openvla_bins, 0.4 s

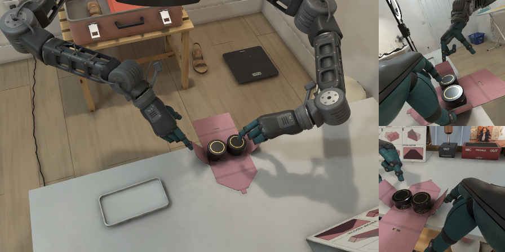R -16 15 1024, 54 37 76, 30 76 -58, 67, tips 15 -9 124, 15 103 125, 6 44 74, -10 40 66. L 177 26 1001, -42 42 80, 87 -4 48, 45, tips 15 -6 124, 15 -87 126, 7 -44 74, -10 -40 66. Base. Camera 1723, 1 -61 -80

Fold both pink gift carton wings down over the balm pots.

150 117 125 128 128 128 177 128 128 128 128 128 128 128 128 128 128 128 128 106 129 116 139 137 125 119 128 128 128 128 128 128 128 128 128 128 128 128 128 128 128
